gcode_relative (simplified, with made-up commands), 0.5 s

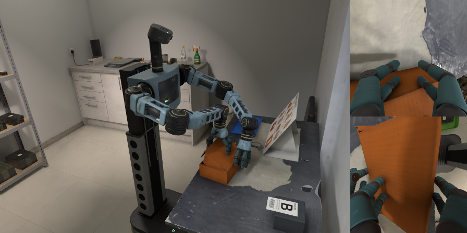R 410 -3 125, -3 0 -100, -100 8 3, 95, tips 18 -55 131, 19 57 130, -19 57 131, -19 -54 131. L 536 -12 60, -4 -41 -91, -8 -91 41, 34, tips 18 25 131, 19 -25 131, -19 -26 131, -19 26 131. Base. Camera 852 -1106 856, -49 77 -41, 86 51 -7

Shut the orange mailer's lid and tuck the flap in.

T1 G91 G1 X0.3 Y0.2 Z-1.0 A0.0 B0.0 C0.0 S79.2
T1 M100 (index) 0.0 -2.5 0.8
T1 M100 (middle) 0.0 -2.5 0.0
T2 M100 (middle) 0.0 -0.9 -0.7
